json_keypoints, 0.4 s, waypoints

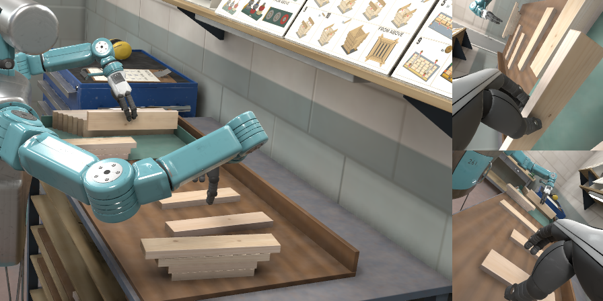R 476 -369 151, -2 22 -98, 6 97 22, 69, tips 15 5 124, 21 89 126, 4 88 125. L 532 357 106, 35 -6 -93, -2 100 -7, 12, tips 15 -31 125, 20 -58 125, 4 -58 126. Base. Camera -123 -1660 696, 43 85 -31, 90 -42 10
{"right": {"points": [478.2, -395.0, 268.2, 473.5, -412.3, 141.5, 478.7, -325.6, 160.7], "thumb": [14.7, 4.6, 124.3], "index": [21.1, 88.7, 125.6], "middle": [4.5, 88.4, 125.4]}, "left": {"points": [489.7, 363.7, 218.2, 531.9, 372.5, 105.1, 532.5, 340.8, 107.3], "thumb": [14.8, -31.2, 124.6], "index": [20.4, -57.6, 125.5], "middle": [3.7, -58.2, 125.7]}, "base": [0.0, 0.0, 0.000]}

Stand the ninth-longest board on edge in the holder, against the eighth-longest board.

{"right": {"points": [462.2, -471.8, 249.2, 456.3, -510.2, 127.2, 467.0, -422.0, 131.4], "thumb": [14.7, 4.2, 124.1], "index": [21.1, 88.6, 125.6], "middle": [4.5, 88.2, 125.4]}, "left": {"points": [497.6, 385.9, 194.6, 538.8, 396.2, 81.9, 538.8, 376.2, 81.9], "thumb": [17.0, -50.3, 118.5], "index": [20.1, -45.1, 121.1], "middle": [4.1, -52.8, 123.4]}, "base": [0.1, 0.0, 0.000]}
